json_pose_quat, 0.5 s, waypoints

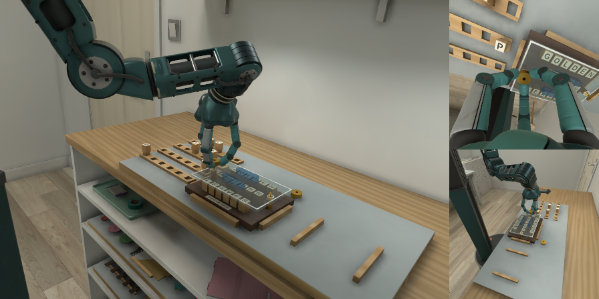R 295 -332 93, -1 0 -100, -70 -72 1, 21, tips 0 -19 152, 17 10 153, -16 9 152. Base. Camera -396 -437 402, 92 11 -37, 14 -99 6
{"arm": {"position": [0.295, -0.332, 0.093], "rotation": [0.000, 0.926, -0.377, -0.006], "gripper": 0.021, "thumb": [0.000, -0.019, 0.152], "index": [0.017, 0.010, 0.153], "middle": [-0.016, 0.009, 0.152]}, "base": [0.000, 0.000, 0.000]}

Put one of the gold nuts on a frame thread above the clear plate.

{"arm": {"position": [0.295, -0.331, 0.088], "rotation": [0.002, 0.849, -0.528, -0.004], "gripper": 0.007, "thumb": [0.000, -0.011, 0.149], "index": [0.008, 0.003, 0.148], "middle": [-0.007, 0.001, 0.148]}}
